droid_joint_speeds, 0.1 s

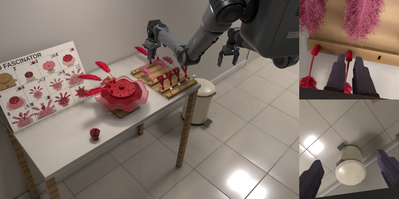R joints 16 -4 -15 74 5 -90 10, 509 -126 822, 0 0 -100, 0 100 0, 94. L joints 25 6 9 68 3 -89 18, 577 361 866, 6 3 -100, -51 86 0, 17. Torso joints 539. Base. Camera -804 737 1703, 75 -21 -63, -23 -97 5

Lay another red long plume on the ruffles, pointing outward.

[0.00, 0.00, 0.00, 0.00, 0.00, 0.00, 0.00, 0.00, 0.03, -0.01, 0.00, -0.25, 0.00, 0.23, 0.00, 0.85, 0.000, 0.000, 0.000, 0.00]
